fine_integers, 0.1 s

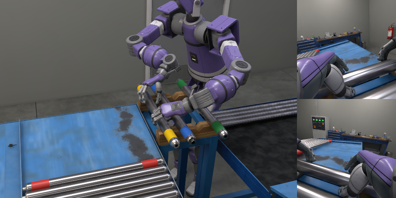R 561 184 995, 39 37 -84, 88 -41 23, 51, tips 15 14 124, 21 79 125, 4 79 125, -12 80 121. L 624 321 994, -1 -50 -87, -88 41 -23, 50, tips 15 -14 125, 21 -79 125, 4 -79 126, -13 -80 121. Base. Camera 1552 1217 1843, -59 -63 -50, -73 68 2
56105,18395,99468,-24247,-16471,-8464,5054,1454,1378,12405,2106,7920,12527,386,7945,12526,-1230,8036,12148,62423,32091,99397,14379,-24025,6322,4997,1518,-1426,12464,2106,-7916,12519,418,-7929,12555,-1281,-8007,12121,0,0,0

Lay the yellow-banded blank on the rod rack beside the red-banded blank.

56282,18166,98293,-24244,-16478,-8443,4077,1456,1896,12405,2105,7398,12528,386,7421,12526,-1229,7514,12149,62652,32044,98323,14403,-24038,6319,4021,1519,-1944,12465,2105,-7394,12519,419,-7406,12555,-1282,-7514,12121,17,-14,-1
